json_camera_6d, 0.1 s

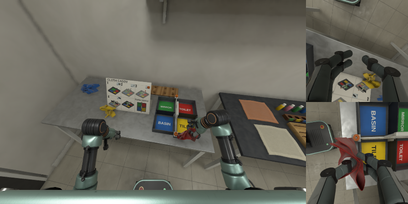R 238 179 652, -21 47 86, 16 -85 51, 0, tips 0 -8 145, 12 7 147, -12 8 146. L -247 220 637, 0 49 87, -98 15 -8, 20, tips 0 19 146, 12 -18 146, -12 -18 146. Base. Head 0 49. Camera 1611, 0 -66 -75
{"right": {"position": [0.238, 0.179, 0.652], "rotation": [-0.964, -0.247, -0.097, 0.165, -0.845, 0.509], "gripper": 0.000, "thumb": [0.000, -0.008, 0.145], "index": [0.012, 0.007, 0.147], "middle": [-0.012, 0.008, 0.146]}, "left": {"position": [-0.247, 0.220, 0.637], "rotation": [0.173, 0.858, -0.483, -0.985, 0.152, -0.083], "gripper": 0.020, "thumb": [0.000, 0.019, 0.146], "index": [0.012, -0.018, 0.146], "middle": [-0.012, -0.018, 0.146]}, "base": [0.000, 0.000, 0.000], "head": [0.000, 0.849]}

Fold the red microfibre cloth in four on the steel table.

{"right": {"position": [0.238, 0.179, 0.654], "rotation": [-0.964, -0.248, -0.098, 0.165, -0.843, 0.512], "gripper": 0.000, "thumb": [0.000, -0.003, 0.143], "index": [0.012, 0.001, 0.145], "middle": [-0.012, 0.005, 0.145]}, "left": {"position": [-0.247, 0.219, 0.638], "rotation": [0.173, 0.857, -0.485, -0.985, 0.151, -0.084], "gripper": 0.020, "thumb": [0.000, 0.019, 0.145], "index": [0.012, -0.018, 0.146], "middle": [-0.012, -0.018, 0.146]}, "base": [-0.011, 0.003, 0.000], "head": [0.000, 0.849]}
